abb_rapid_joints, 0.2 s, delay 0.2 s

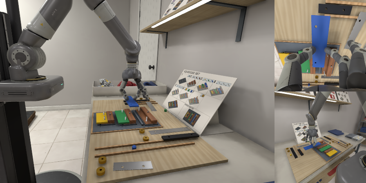R joints -3 27 8 111 -18 49 -5, 559 82 101, 0 0 -100, 99 10 0, 27, tips 0 -26 176, 30 96 176, 0 24 178, -30 95 176. Torso joints 733. Base. Camera 449 -776 341, 16 96 -23, 99 -16 4
MoveAbsJ [-3.0,27.5,7.6,111.0,-18.0,48.5,-5.1], vmax, fine, tool0;
g_MoveTo 27.3;
Set_thumb [0.0,-26.3,175.8];
Set_index [30.3,95.8,175.7];
Set_middle [0.0,24.2,178.3];
Set_ring [-30.3,94.5,176.4];
Set_torso [733.4];
Set_base [0.0,0.0,0.0];

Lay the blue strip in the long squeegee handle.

MoveAbsJ [-7.1,27.6,-0.5,110.4,-12.6,48.8,21.0], vmax, fine, tool0;
g_MoveTo 12.3;
Set_thumb [0.0,-19.0,173.4];
Set_index [30.3,95.1,176.0];
Set_middle [0.0,11.4,173.3];
Set_ring [-30.3,94.1,176.6];
